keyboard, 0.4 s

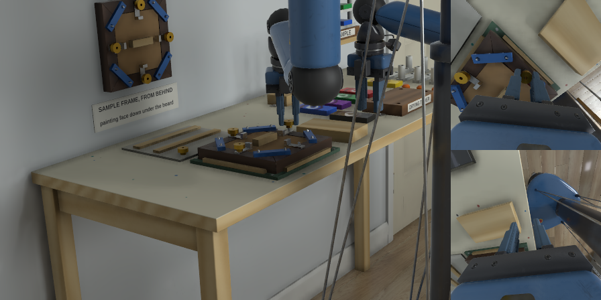R 316 415 1723, 0 100 0, 77 0 -64, 32. L 123 431 1704, 2 99 12, 99 -1 -11, 23. Base. Camera 500, -2 28 96, 100 6 0

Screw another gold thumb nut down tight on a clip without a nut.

L> f8 x23
